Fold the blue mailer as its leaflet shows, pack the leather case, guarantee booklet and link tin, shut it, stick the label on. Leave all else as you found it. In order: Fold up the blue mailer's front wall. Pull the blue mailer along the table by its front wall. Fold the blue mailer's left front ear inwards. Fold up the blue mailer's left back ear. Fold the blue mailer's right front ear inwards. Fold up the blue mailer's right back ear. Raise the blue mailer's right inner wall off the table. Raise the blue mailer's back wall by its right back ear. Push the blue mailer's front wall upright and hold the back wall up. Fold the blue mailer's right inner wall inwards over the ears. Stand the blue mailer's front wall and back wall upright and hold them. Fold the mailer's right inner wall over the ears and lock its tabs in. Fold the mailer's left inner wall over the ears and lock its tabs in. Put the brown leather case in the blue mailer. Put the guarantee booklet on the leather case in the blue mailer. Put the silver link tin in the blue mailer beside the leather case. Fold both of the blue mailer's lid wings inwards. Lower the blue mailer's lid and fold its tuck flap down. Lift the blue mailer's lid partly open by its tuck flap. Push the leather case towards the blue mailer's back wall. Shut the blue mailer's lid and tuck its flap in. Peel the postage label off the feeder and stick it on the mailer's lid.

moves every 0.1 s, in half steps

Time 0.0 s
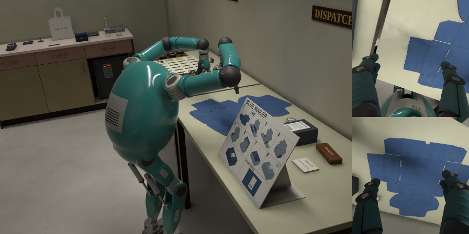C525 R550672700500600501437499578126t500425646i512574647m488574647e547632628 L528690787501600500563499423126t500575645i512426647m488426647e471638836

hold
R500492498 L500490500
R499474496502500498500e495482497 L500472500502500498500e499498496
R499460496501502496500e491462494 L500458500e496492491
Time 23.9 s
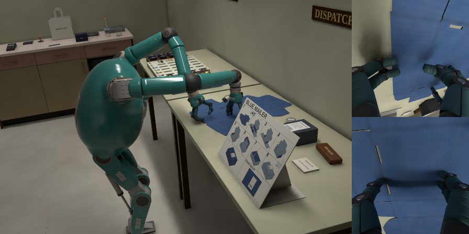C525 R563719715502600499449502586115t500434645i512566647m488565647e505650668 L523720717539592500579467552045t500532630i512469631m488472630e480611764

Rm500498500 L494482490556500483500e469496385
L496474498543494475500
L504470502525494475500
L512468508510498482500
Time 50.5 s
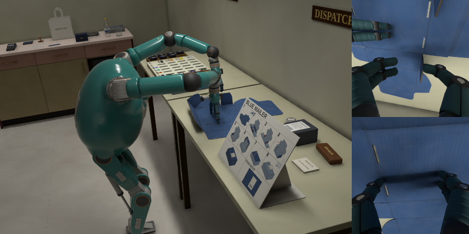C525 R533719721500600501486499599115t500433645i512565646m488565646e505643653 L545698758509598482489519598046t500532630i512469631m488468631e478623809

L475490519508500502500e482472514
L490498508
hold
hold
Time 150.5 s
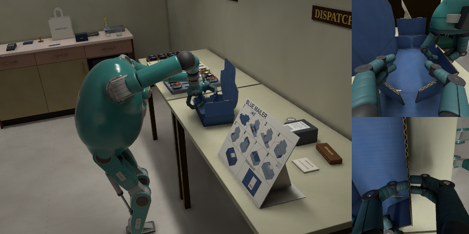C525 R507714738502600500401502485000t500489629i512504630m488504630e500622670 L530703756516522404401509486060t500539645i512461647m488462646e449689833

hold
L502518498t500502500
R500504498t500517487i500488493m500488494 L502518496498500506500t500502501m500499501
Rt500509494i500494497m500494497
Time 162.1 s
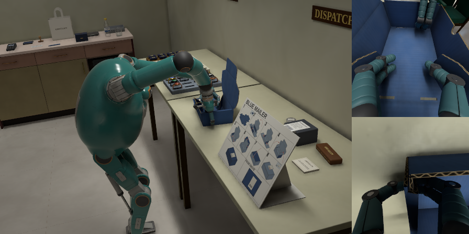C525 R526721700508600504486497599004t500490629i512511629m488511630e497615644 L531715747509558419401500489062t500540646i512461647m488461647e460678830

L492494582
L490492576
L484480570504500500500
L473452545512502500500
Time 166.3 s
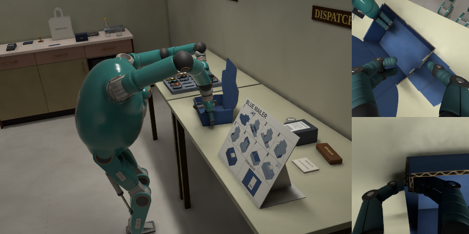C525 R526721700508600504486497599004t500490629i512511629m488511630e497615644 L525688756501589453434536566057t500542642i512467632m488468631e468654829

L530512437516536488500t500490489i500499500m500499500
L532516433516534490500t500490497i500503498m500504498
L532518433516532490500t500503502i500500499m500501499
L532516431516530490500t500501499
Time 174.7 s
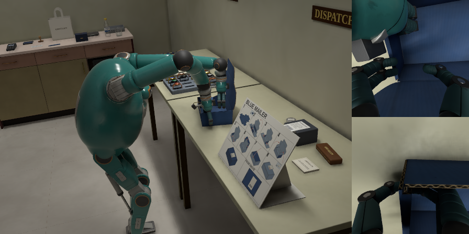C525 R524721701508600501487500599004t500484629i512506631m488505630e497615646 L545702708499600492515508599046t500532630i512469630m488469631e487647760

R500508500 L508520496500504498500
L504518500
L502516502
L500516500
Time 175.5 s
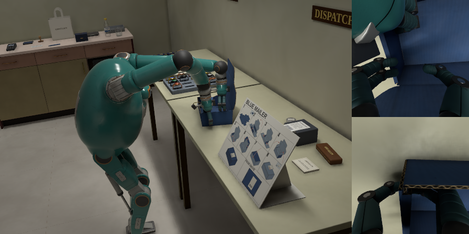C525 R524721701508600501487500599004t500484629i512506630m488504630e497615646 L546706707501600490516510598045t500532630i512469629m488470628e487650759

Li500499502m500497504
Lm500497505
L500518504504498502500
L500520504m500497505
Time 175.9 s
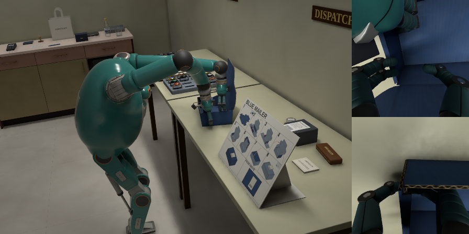C525 R524721701508600501487500599004t500484629i512506630m488504630e497615646 L546706708501599489516511598046t500532630i512469630m488469629e487650760

L500522504
Rt500514492i500488493m500488492 L500524504m500497506
Rt500505498i500495498m500496498
Rt500499500i500501500m500501500 Li500499502m500496506
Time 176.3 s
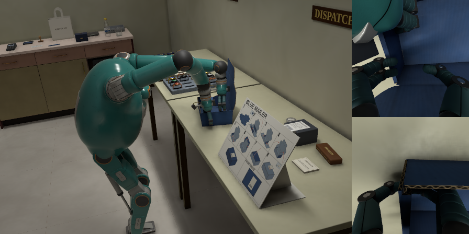C525 R524721701508600501486500599005t500483629i512506631m488504630e497615646 L546706708501599489516511598046t500532630i512469631m488469629e487650761

Rt500498500i500502500m500502500 L500524502
Rt500497500i500504500m500504500 Lm500497506
R502504500t500496500i500504500m500504500 Li500500501
Rt500489500i500515500m500516501 Lm500497507
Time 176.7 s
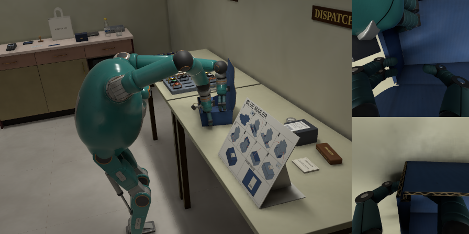C525 R523722701508600501486500599014t500479629i512511631m488509630e497615646 L546705708501599488516511598046t500532630i512469631m488469630e487650761

Rt500493500
Rt500498500
Rt500502500i500504500m500505500 Li500500499
Lm500496506
hold
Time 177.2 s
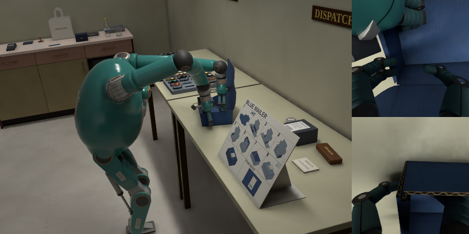C525 R523722701508600501486500599030t500476629i512523631m488523630e497615646 L546705708501599488516511598046t500532630i512469631m488469630e487650761

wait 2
Lm500495507
R504500498 L500528504
R504496500 L500530504
R502496500 L500532502m500495506
R502496500 L500534502
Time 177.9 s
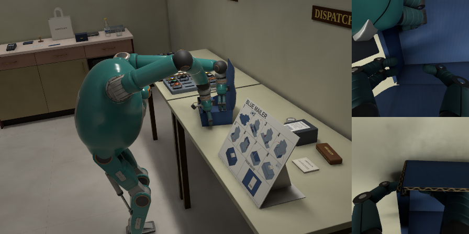C525 R523721701508600501486500599030t500476629i512523631m488523630e497615646 L546705708501599488516512598046t500532630i512469631m488469630e487650761

hold
L498534504
hold
Lm500495507
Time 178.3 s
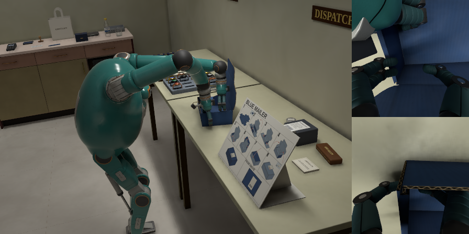C525 R523721701508600501486500599030t500476629i512523631m488523630e497615646 L546706708502599488516512598046t500532630i512469631m488468630e487650762

R504502498
hold
R506502498
R508504498
hold
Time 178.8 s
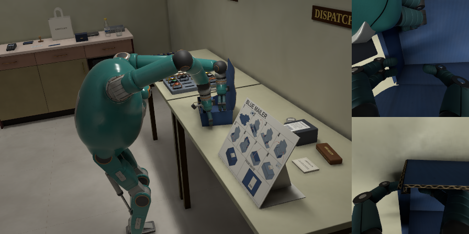C525 R524721701508600501486500599030t500476629i512523631m488523630e497615646 L546706708502599487516512598046t500532630i512469631m488468630e487650762

hold
L498512504
R504502498 L498490504
L498472500m500496506
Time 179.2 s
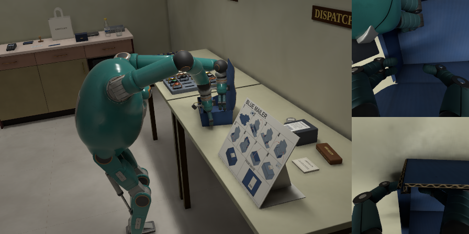C525 R524721701508600501486500599030t500476629i512523631m488523630e497615646 L546704708500599489516511598047t500532630i512469631m488466634e487650762

L498460498
L496470500m500503497
Lm500505494
hold
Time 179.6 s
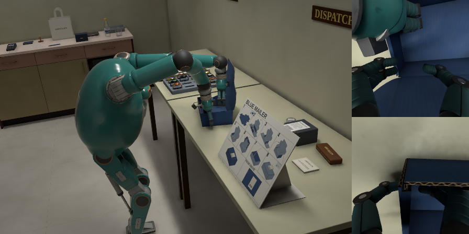C525 R524721700508600501486500599030t500476629i512523631m488523630e497615646 L545698708500600491515509598047t500532630i512469631m488467634e487646760

hold
L500502500
Lm500500499
Rt500493500i500508500m500508500 L497496520
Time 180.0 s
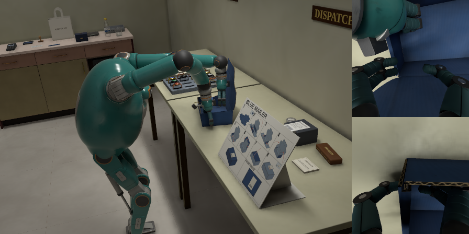C525 R524721700508600501486500599030t500476629i512523631m488523630e497615646 L545698708500600492515508598046t500532630i512469631m488469631e487646759

Rt500492500 L493486554504500500500e510490566
Rm500507500 L486484582506498500500
L478492595504494500500
R500480500500502500500 L475500601504490500500
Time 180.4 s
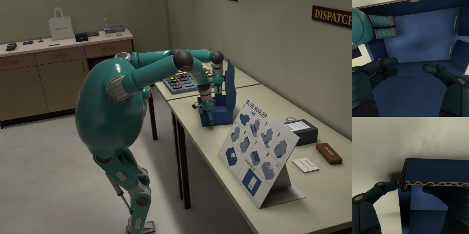C525 R524721700508600501486500599046t500468629i512530631m488531631e497615646 L542695726501600495512505599046t500532630i512469631m488469630e489645778

R500440498502506500500e480464483 L475500601504490498500
R500410500502510500500 L473500599502490498500
R500404502502510500500 L471500599502490498500
R511426520502508504500 L473504601504490500500e470498591
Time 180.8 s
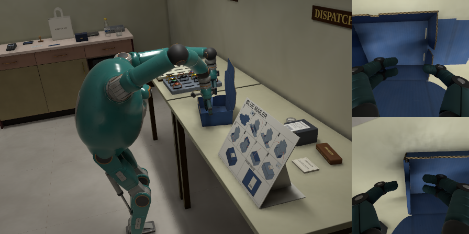C525 R525704700509600502492499600046t500468629i512531631m488531631e492606641 L537695746504600497506503600046t500532630i512469631m488469630e484646802

R529454551500506508500 L477502599504492500500
R538484575498502510500e524518575 L479504600502492500500
R542502583498500510500e528530591 L481504602500494500500
R534530567498500508500 L481508604498496500500
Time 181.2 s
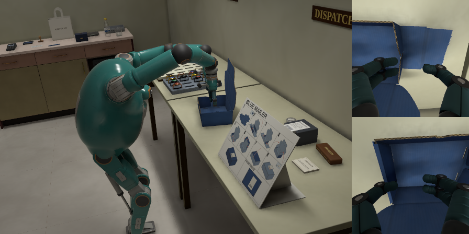C525 R533699717501600500494500600046t500468629i512531631m488531631e496609654 L532696771505600498500502600046t500532630i512469631m488469630e475646820

R519566537498500504500 L485508602498498500500
R508590512 L487516600496498502500
R502598502e517552520 L490526596
R502582500e512540516 L492548580496500502500
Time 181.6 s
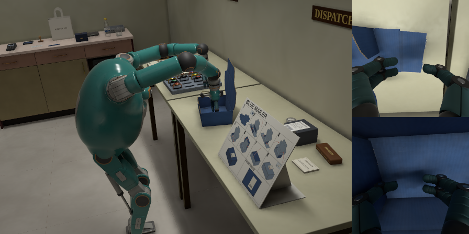C525 R534718720500600500495500600046t500468629i512531631m488531631e501621662 L529700792504600496498504600046t500532630i512469631m488469630e465647833

R500554500 L495574552
R500538498 L495596526
R502526498 L500596508e496538500
R500522498 L500582500e500532496
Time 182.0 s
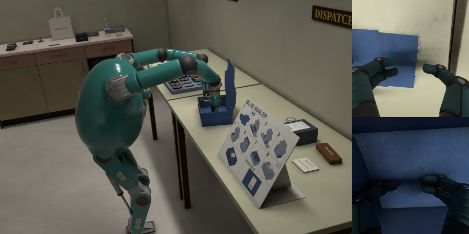C525 R534724720500600500494500600046t500467629i512530630m488531630e502626664 L528717797503600495499505600046t500532630i512469631m488469630e461655836

Ri500501501 L500556498e502524496
L502532498e502514498
hold
Rt500501501i500502502 L502512502
Rt500501502m500501502
Ri500502503
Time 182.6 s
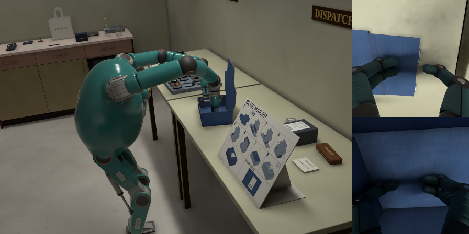C525 R534724720501600501494499600046t500468629i512531629m488531630e502626664 L528724797504600495499505600046t500532629i512469629m488469630e461658836

R500518498 L502510496i500499502m500500501
R500522498t500501502i500502503 L502508486498500502500
R500526498m500501502 L503508478t500500501
L503506474498500500500m500499501
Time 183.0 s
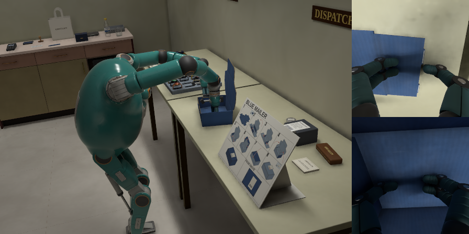C525 R534724720501600501494499600046t500467629i512530629m488531630e502626664 L528724794504600494498506600045t500533629i512471630m488470630e462658835

Rt500501503i500503504 L503500478482500500500i500497503
L502490490454502501500t500499502
Rm500501503 L502482500436502500500i500499500
L502476502430502498500t500495501i500501499
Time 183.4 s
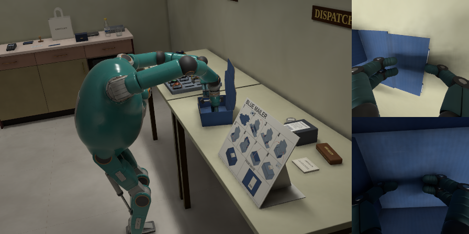C525 R534724720501600501494499600046t500467629i512530630m488530630e502626664 L528720793504593462499538593050t500536631i512468632m488469631e457661839

Ri500504504m500502503 L502470498444502499500t500495500i500501498
Rt500502503 L504464490466502499500t500493499
Ri500505504 L505458480482502500500
L503456470494500498500t500492498
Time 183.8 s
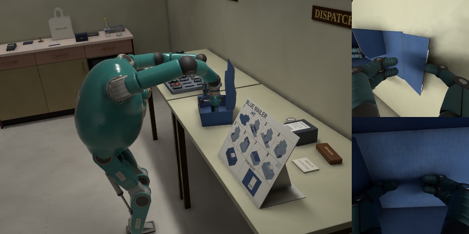C525 R534724720501600501494499600046t500467630i512530630m488530631e502626663 L528713792504583444500556583050t500536631i512469630m488469631e453663841

Rm500503502 L503460464502500498500t500491498
Ri500506504 L503468458506502496500e506476498
Rt500502502 L503484472514500498500t500493499
Rm500503502 L504506500526500505500t500496501
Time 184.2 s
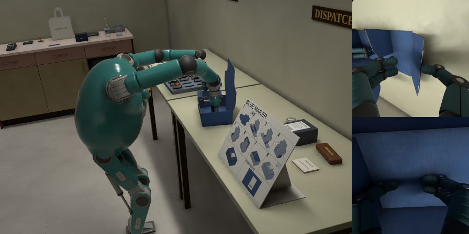C525 R534724720501600501494499600046t500468630i512531630m488531631e502626664 L528707788506587451501549587043t500529628i512469630m488469631e454658841

L503530526534500507500
L503548540536498505500t500499501
L501560534536498501500t500503501
Ri500506504 L504568514536500501500t500505501
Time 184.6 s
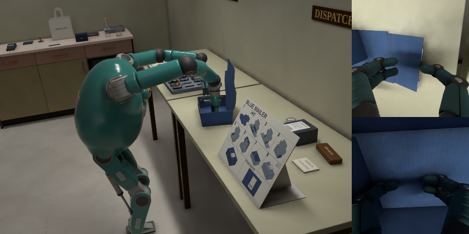C525 R534724720501600501494499600046t500468630i512531630m488531631e502626663 L528718796504597478499522598043t500529629i512469630m488469631e457657839

Rt500501502 L504556490530500501500
L505528472518498500500
L503496472502498500500
Rt500500502 L502472482488500500500
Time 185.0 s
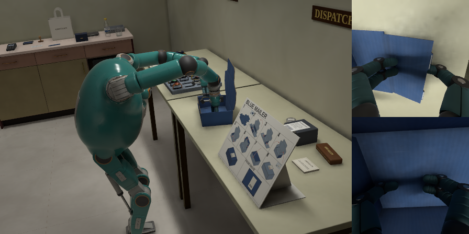C525 R534724720501600501494499600046t500468630i512531630m488531631e502626663 L528722791504599487498513599046t500533630i512469630m488469631e461659835

L504454492480502499500
L504448494478502499500e488480514
L502452490478500499500
L502454482478500497500
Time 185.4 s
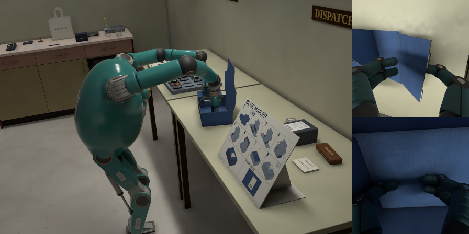C525 R534724720501600501494499600046t500468630i512531630m488531631e502626663 L528712789505596473499527596046t500533630i512469630m488469631e459655838

L503456478478502495500t500499499
Rm500502501 L505458474476502491500
L505462470476502491500
Ri500507504 L503464468476502491500
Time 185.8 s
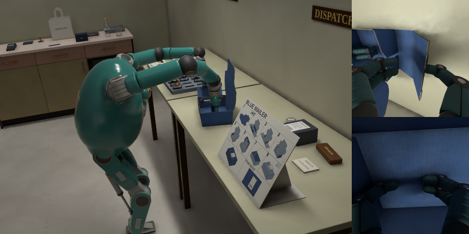C525 R534724720501600501494499600046t500468630i512531630m488531631e502626663 L528702783509590457502543590046t500533629i512469630m488469631e456655840

Rt500499502 L503472474482502494500
L502490488
L502502496498500500500
hold
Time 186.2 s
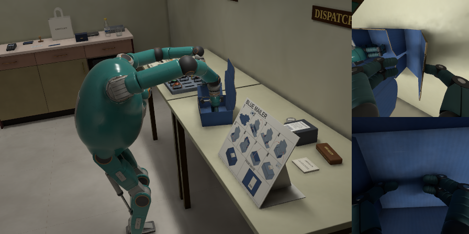C525 R534724720501600501494499600046t500468629i512531630m488531630e502626663 L528698779512586450505550587046t500532629i512469630m488469631e455656841

hold
R500526498 L504490484486502498500
R500524498 L503474468470504493500
L503470460464506493500
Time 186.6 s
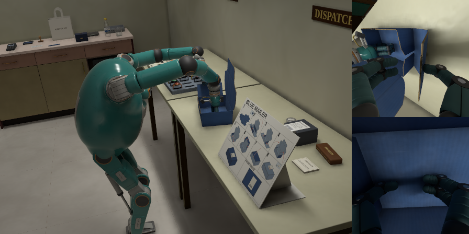C525 R534724720500600501494499600046t500468629i512531630m488531630e502626663 L528695776513580441507558581046t500532629i512469630m488469631e453657842

L503472458464506495500e494522502
Ri500508505 L503476452464506497500t500499501
Rt500499502 L503480448464506497500
L503488446464506499500
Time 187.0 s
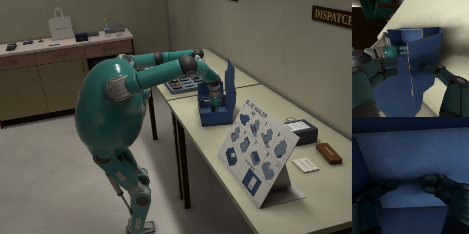C525 R534724720500600501494499600046t500468629i512531630m488531630e502626663 L528688763512558420513579560045t500531629i512469630m488469631e453664841

Rm500502502 L503496448464506499500
L505504456462506499500
L505516468466506501500
L504534492t500501500
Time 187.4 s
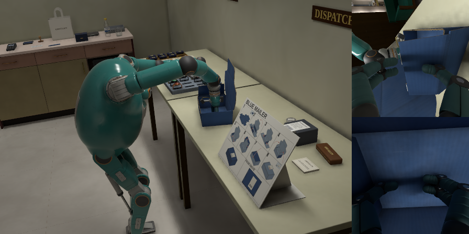C525 R534724720500600501494499600046t500468629i512531630m488531631e502626663 L528689755508537407515591538044t500531629i512469630m488469631e454675836

Ri500509505 L502550516498500500500t500502500e488518500
L501556520510498500500e490502508
L504552508520496501500
L504546496530494501500
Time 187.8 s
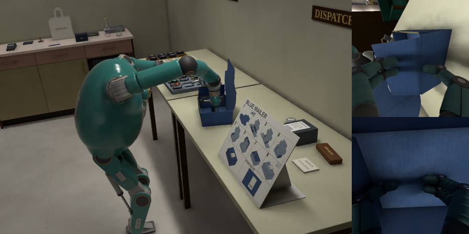C525 R534724720501600501494499600046t500468629i512531630m488531631e502626663 L528700758510546412515587547046t500532629i512469630m488469631e453677837

L504534492534494501500
L504526492532494501500i500501501
Rm500502501 L504520494528494501500
L504514496522496501500
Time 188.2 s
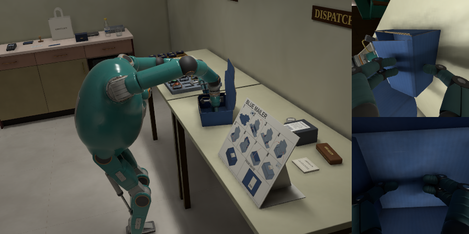C525 R534724720501600501494499600046t500468629i512531630m488531631e502626663 L528704756513564424512575565048t500532629i512466631m488469631e455671837

L504510498514498502500
Li500504500
L504506500i500505500
hold
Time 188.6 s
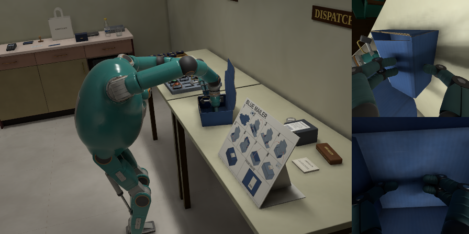C525 R534724720500600501494499600046t500468629i512531630m488531631e502626663 L528705756513567427511573568048t500533629i512466631m488469631e456669837

Ri500510505 Li500506500
hold
Li500506500
hold
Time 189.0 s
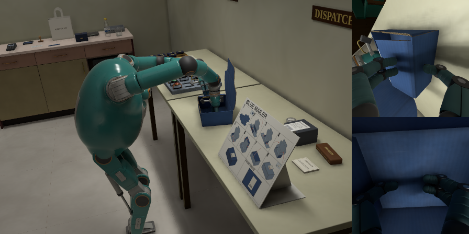C525 R534724720500600501494499600046t500468629i512531630m488531631e502626663 L528705756513567427511573568047t500533629i512468631m488469631e456669837

L508510502502500500500
L512516502i500504500m500501499
Rm500501501 L512518500504500500500t500499501i500502500m500502499
L512520500506498500500t500497500i500503499m500503499
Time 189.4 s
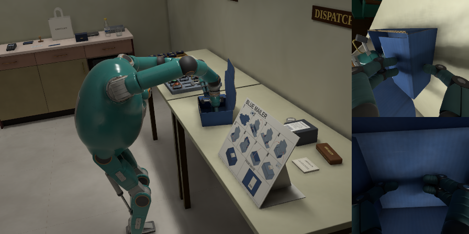C525 R534724720500600501494499600046t500468629i512531630m488531631e502626663 L529706756513568428512572569046t500532630i512468631m488470630e457669836

L510522502506498500500
L506524502508498502500
L504524502514498502500i500503500
L502522502520496501500
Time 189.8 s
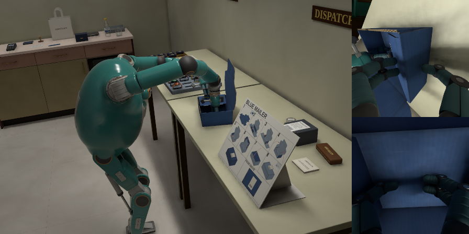C525 R534724720500600501494499600046t500468629i512531630m488531631e502626663 L530711756514574434510565575043t500530629i512468631m488472630e459669835

L498522500526496503500t500498499i500505499m500503500
Ri500511505 L496522498530496505500t500497499i500505499e520468489
L494522498530496505500t500497499i500505499m500504500
L492522500530496507500t500497499i500505499m500504499
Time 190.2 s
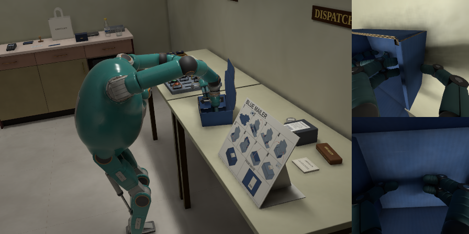C525 R534724720500600501494499600046t500468629i512531630m488532631e502626663 L529714756514586451506549587038t500527628i512471630m488473630e462663833

L492526500532496507500t500497499i500505499m500505499
L494524500532496507500t500497499i500505499m500505499
L494524500532496507500t500497499i500505499m500505499
L494522500532496507500t500503502i500500501m500498501
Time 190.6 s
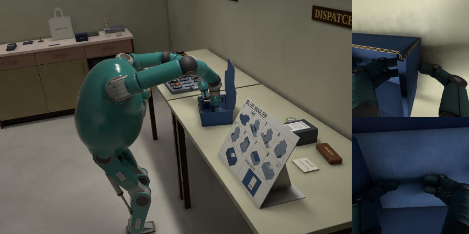C525 R534724720500600501494499600046t500468629i512531630m488532631e502626663 L527718756512595473502527596031t500524627i512475629m488476629e468660828

L492522498532496507500i500499502
L494522498530496507500t500502502m500498502
Rm500500501 L498514500522498505500t500495501m500499501
L500506502512500500500t500494500
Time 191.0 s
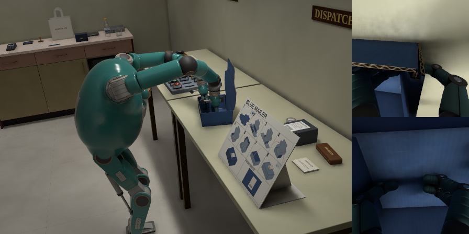C525 R534724720500600501494499600046t500468629i512531630m488531631e502626663 L525721756509599491499509600034t500524630i512473631m488473631e474658821

L502502504504500500500
L502500504502500500500
L502498504502500500500t500499500
L504498504502500500500t500504500i500501499m500501499
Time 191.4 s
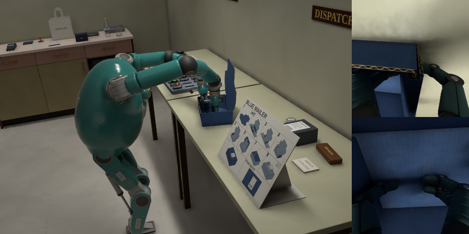C525 R534724720500600501494499600046t500468629i512531630m488531631e502626663 L525721757509599493499507600031t500521630i512472632m488473631e474657820

L504500504502500502500t500499498i500506498m500505498
L504500506502500502500t500492495i500512496m500511496
L502498506502500500500t500484491i500516493m500516493
L502498506502500500500i500514493
